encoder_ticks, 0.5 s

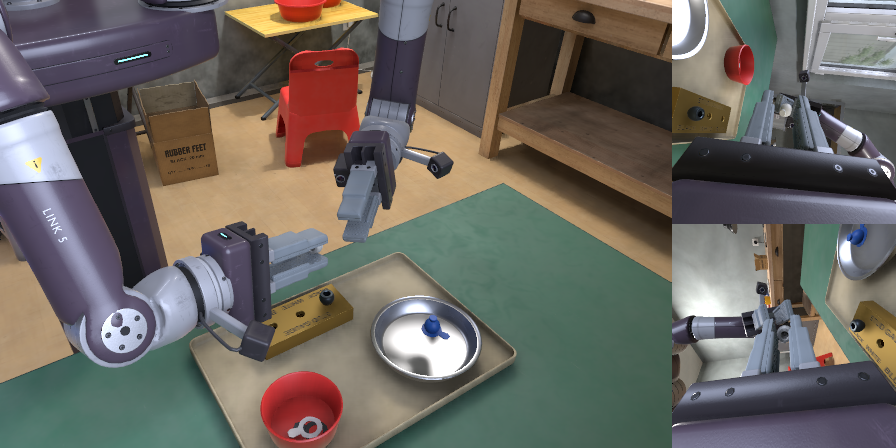R joints -12 68 39 49 -85 -78 -74, 472 126 156, -6 99 -16, 17 -14 -98, 17. L joints 34 68 21 95 -86 -80 -102, 461 194 157, 60 -78 -17, -1 -22 98, 26. Torso joints 819. Camera 860 -134 531, -64 49 -59, 61 80 0
1906,2819,2491,2601,1076,1159,1201,17,2435,2819,2291,3131,1070,1134,882,26,819

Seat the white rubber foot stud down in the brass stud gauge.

1864,2708,2510,2634,865,1374,1081,0,2382,2738,2248,3101,994,1424,836,26,819
